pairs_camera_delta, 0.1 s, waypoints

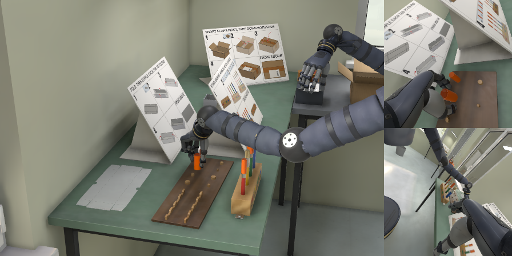R 442 -140 1892, -13 97 22, -58 11 -81, 96, tips 15 -12 123, 21 106 124, 4 106 125, -13 107 122, -28 104 102. L 20 108 1777, 0 92 38, 42 35 -84, 38, tips 15 -20 124, 24 -73 125, 6 -74 126, -10 -40 66, -21 -39 60. Base. Camera 1618, 0 -92 -38

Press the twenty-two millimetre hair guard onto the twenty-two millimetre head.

R: position x=+0 y=+0 z=+0 rotation rx=-0.1 ry=+0.4 rz=+0.2 | L: position x=-1 y=+2 z=+1 rotation rx=+0.1 ry=-0.6 rz=-0.1 grip=+1 thumb thumb_x=+0 thumb_y=-1 thumb_z=+0 index index_x=+0 index_y=+0 index_z=+0 ring ring_x=+0 ring_y=+0 ring_z=+0 little little_x=+0 little_y=+0 little_z=+0 | base forward=+0 left=+0 turn_left=+0.0
